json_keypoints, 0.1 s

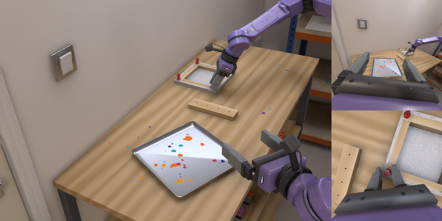R 566 -310 40, 42 4 -91, 10 -100 0, 30. L 459 380 301, 60 -80 -7, -80 -60 -5, 94. Base. Camera 504 1013 819, 17 -81 -56, -98 -17 -5
{"right": {"points": [515.8, -314.5, 149.1, 563.7, -285.0, 40.3, 568.6, -334.3, 40.3]}, "left": {"points": [386.7, 475.6, 308.9, 413.2, 345.9, 297.7, 504.3, 414.2, 303.4]}, "base": [0.0, 0.0, 0.000]}

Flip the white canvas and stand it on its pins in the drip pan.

{"right": {"points": [516.1, -315.7, 158.0, 564.0, -286.4, 49.1, 568.7, -335.8, 49.2]}, "left": {"points": [386.8, 475.3, 308.7, 413.3, 345.6, 297.5, 504.5, 413.8, 303.3]}}
